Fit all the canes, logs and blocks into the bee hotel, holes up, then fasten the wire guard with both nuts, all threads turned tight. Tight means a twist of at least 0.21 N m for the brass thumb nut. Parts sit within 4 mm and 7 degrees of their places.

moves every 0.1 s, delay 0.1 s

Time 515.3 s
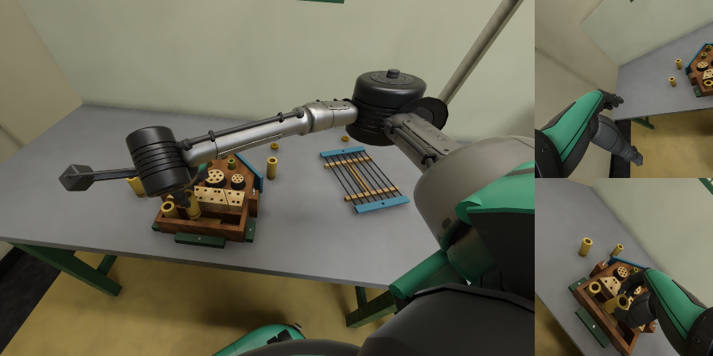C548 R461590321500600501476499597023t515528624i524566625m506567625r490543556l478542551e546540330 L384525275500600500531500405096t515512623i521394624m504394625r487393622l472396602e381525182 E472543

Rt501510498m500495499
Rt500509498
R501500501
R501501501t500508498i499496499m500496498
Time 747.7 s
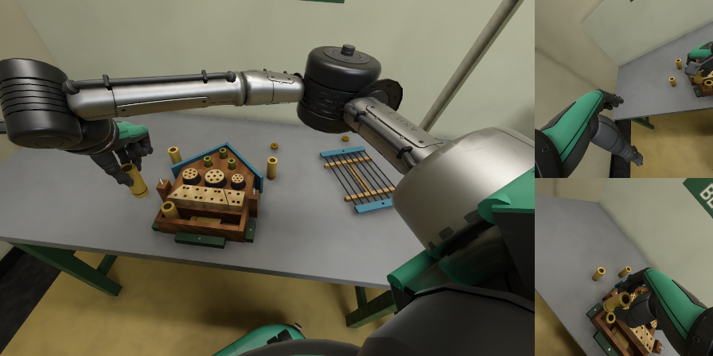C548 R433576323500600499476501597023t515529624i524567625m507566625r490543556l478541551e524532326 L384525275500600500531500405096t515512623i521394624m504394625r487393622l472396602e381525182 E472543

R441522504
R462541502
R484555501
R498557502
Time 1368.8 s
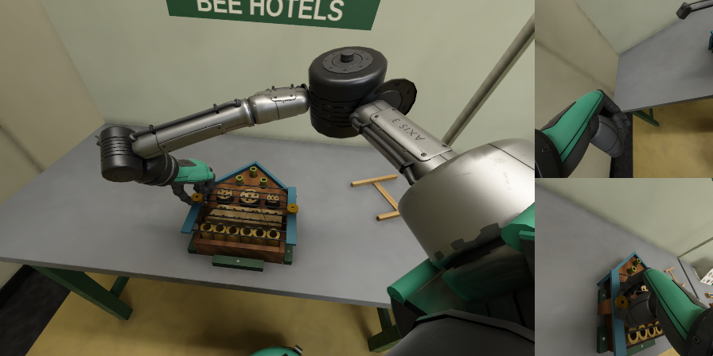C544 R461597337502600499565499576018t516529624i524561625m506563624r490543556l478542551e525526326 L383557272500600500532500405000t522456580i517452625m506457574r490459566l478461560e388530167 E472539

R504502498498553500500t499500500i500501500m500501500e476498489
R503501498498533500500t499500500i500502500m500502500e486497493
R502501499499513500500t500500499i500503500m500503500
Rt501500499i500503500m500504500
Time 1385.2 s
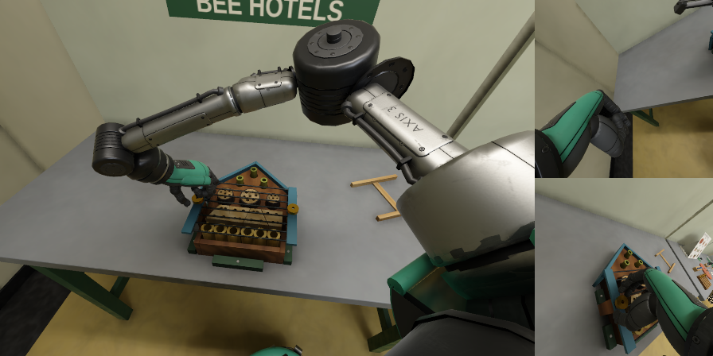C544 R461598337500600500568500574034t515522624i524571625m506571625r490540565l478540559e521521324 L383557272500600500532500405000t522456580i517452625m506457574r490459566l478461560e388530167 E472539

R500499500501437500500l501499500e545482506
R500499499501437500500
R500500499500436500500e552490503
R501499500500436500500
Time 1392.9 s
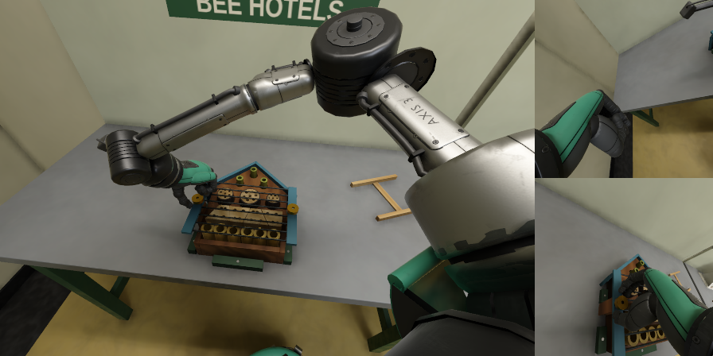C544 R461598337500600500541500591034t515522624i524571625m506571625r490540565l478539560e526518325 L383557272500600500532500405000t522456580i517452625m506457574r490459566l478461560e388529167 E472539

R500499499501437500500e551488505
R501500499500437500500e555493503
R501499500500437500500
R501499500500442501500e543497497
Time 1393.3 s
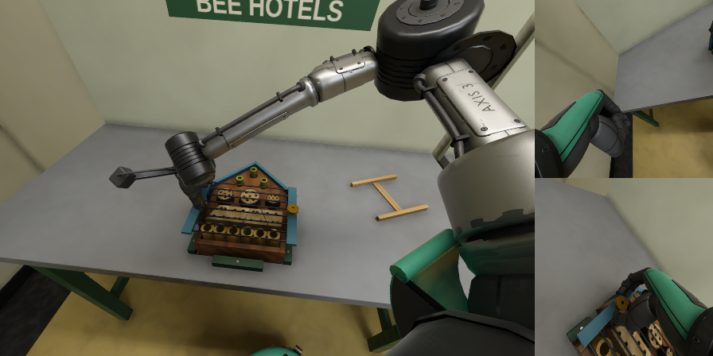C544 R461598337501600500455501589034t515522624i524571625m506571625r490540566l478539560e546512327 L383557272500600500532500405000t522456580i517452625m506457574r490459566l478461560e388529166 E472539

R501500501500453501500
R500500501500462501500e512490495
R499499501500466500500
R499499501500468500500e503498499
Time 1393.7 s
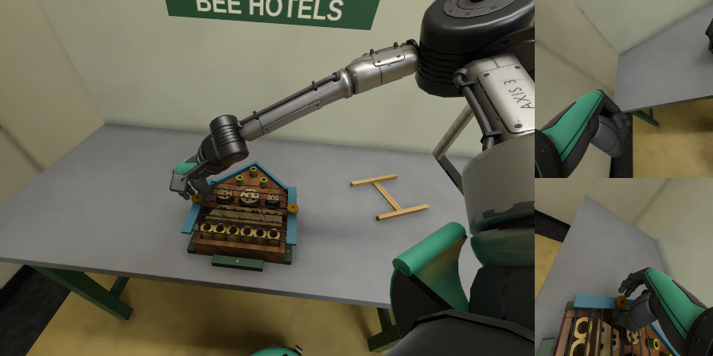C544 R461598336501600500410500544034t515522624i524571625m506571625r490540566l478539560e558510325 L383557272500600500532500405000t522456580i517452625m506457574r490459566l478461560e388529166 E472539

R500499501500470500500e511518504
R501500501500471500500e516536508
R501500500500471500500e514543507
R501500501500469501500
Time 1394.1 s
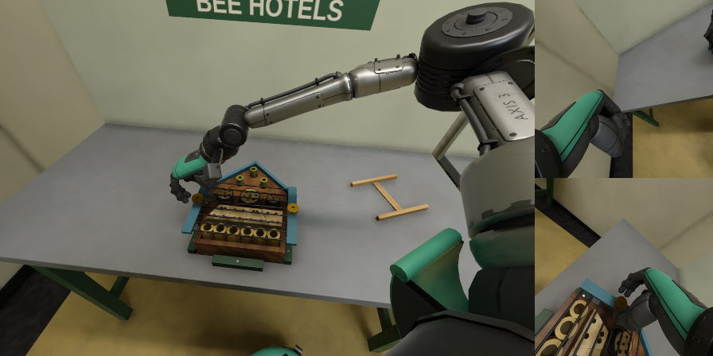C544 R461598336501600500400501503034t515522624i524571625m506571625r490540566l478539560e561515327 L383557272500600500532500405000t522456580i517452625m506457574r490459566l478461560e388529167 E472539

R501500500500463500500
R501500499500457500500
R500500498500451500500
R500500499500444500500e458516504
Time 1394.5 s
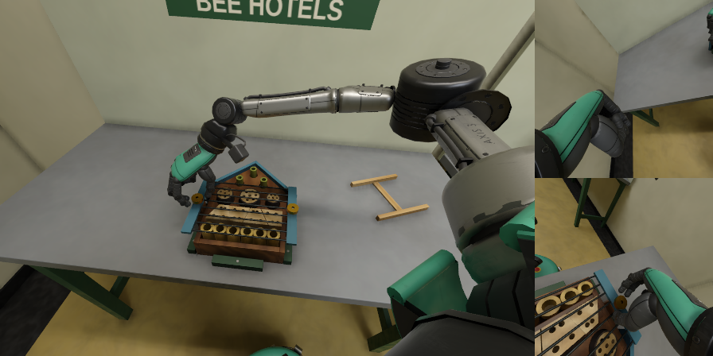C544 R462598336501600500413501452034t515522624i524571625m506571625r490540566l478539560e560529329 L383557272500600500532500405000t522456580i517452625m506457574r490459566l478461560e388529166 E472539

R499500499500439500500
R499500499501436501500e437506498
R500501499501436500500
R501500500501436499500
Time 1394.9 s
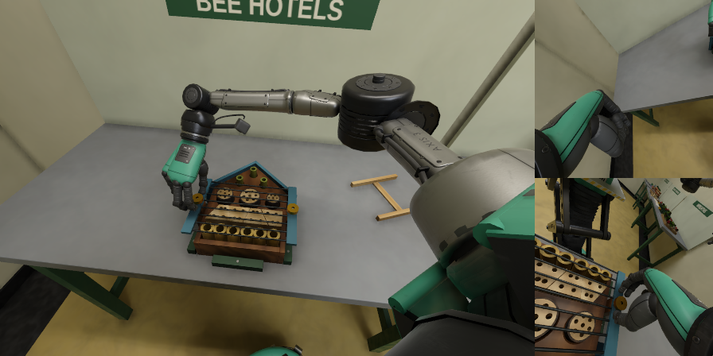C544 R461598336499600500479499402034t515522624i524571625m506571625r490540566l478539560e541535329 L383557272500600500532500405000t522456580i517452625m506457574r490459566l478461560e388529166 E472539

R501500499501447499500t500504500i500496500m500495500e452498487
R500500500501470499500
R501499501i500496500m500495500
Rt500498500i500496500m500495500
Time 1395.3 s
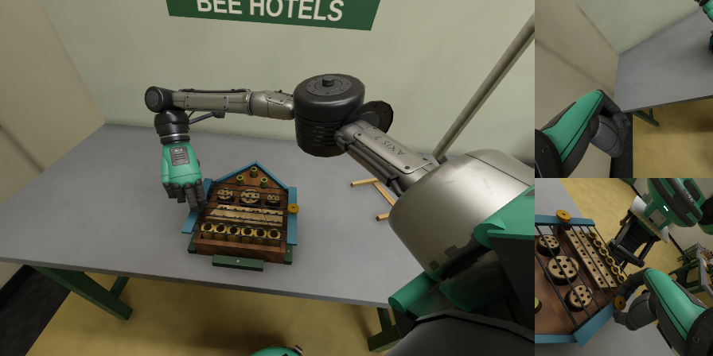C544 R462598336500600499537499407028t515524624i524568625m506567625r490540566l478539560e523535325 L383557272500600500532500405000t522456580i517452625m506457574r490459566l478461560e388529167 E472539

Ri500496500m500495500
Ri500496500m500495500
Ri500496500m500495500
Ri500496500m500495500
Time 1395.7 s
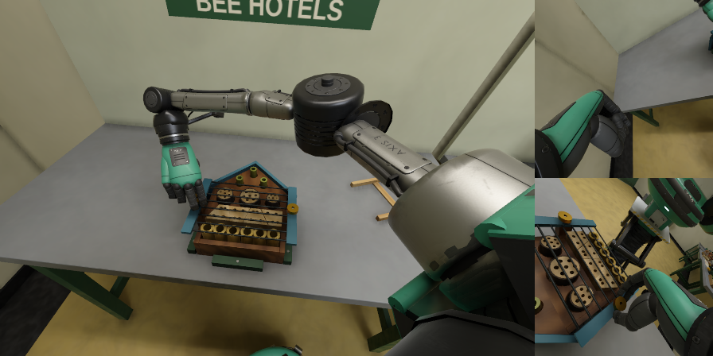C544 R462598336500600500537500407025t515522624i524563625m506562625r490540566l478539560e522535325 L383557272500600500532500405000t522456580i517452625m506457574r490459566l478461560e388529166 E472539

Ri500496500m500500499
Rt500501500i499500500m500499499
Rt500506499i499498499m500496498r500500499l501500499
Rt501514498i499495498m500492498r500500497l501500498
Rt502520495i499491497m499489496l501500497
Rt502520495i499490497m499489495r500500497
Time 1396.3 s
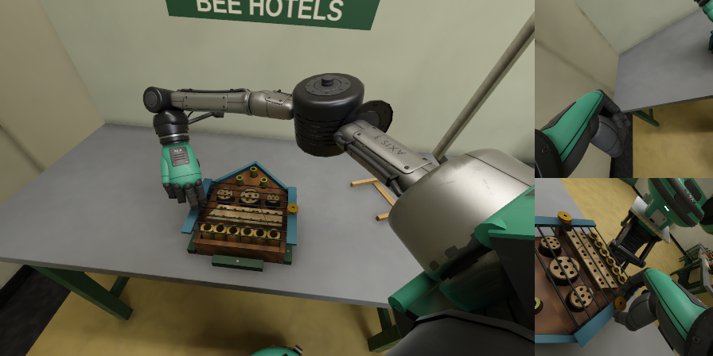C544 R462598336500600500537500407021t515525624i523561625m506560625r490540565l479539559e522535325 L383557272500600500532500405000t522456580i517452625m506457574r490459566l478461560e388529166 E472539

R500500501500511500500t501520494i498489496m499487494r500500497l501500497
R500500501500535500500m500488495r500500497
R500500501500554500500r500500497l500500498e550500512
R500500501500563500500r500500497l500500498
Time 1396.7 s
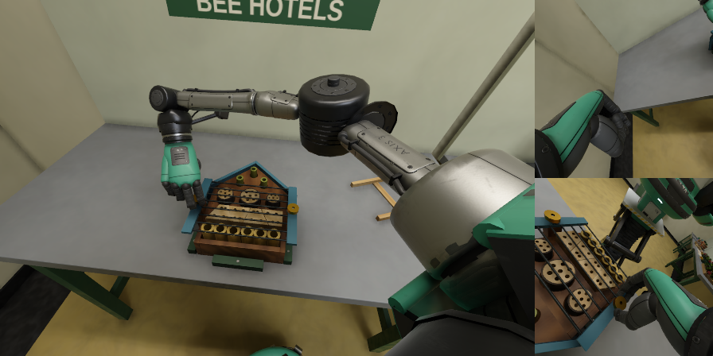C544 R462598336500600500518500402018t515526624i524560625m505559625r490540561l480539555e527535327 L383557272500600500532500405000t522456580i517452625m506457574r490459566l478461560e388529167 E472539

R501499501500564500500e564493507
R501500502500565501500t503519495r500501498l500501498
R501499502499562501500e555485498
R502499501499556501500
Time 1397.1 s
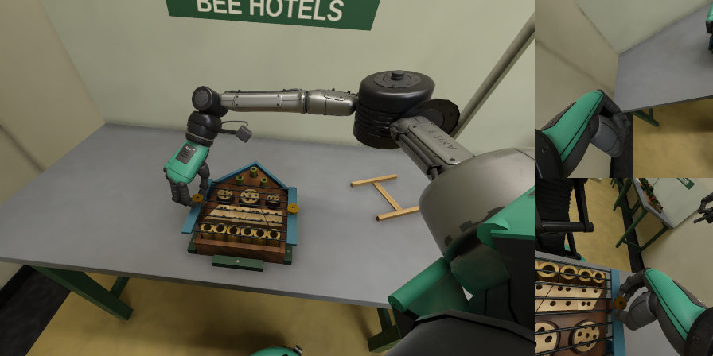C544 R461598336501600501436502423018t514527624i524561625m506559626r491540558l479539553e550533330 L383557272500600500532500405000t522456580i517452625m506457574r490459566l478461560e388529166 E472539

R502499501500550501500m500487494r499501499l500501499e529471494
R501499500500544501500
R501499500500537501500e504464495
R502500499500533500500i498488496r500501499l500501499e499470495
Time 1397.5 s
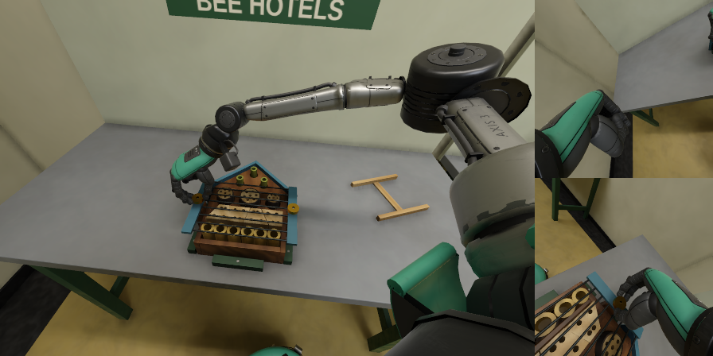C544 R461598336501600500401501485019t515527624i524561625m506559626r490541557l478541552e563523328 L383557272500600500532500405000t522456580i517452625m506457574r490459566l478461560e388529166 E472539

R502500499500532500500e501487498
R502500498499534500500e504507501 Le499502499
R502500499499538500500e502520503
R501500499500541500500
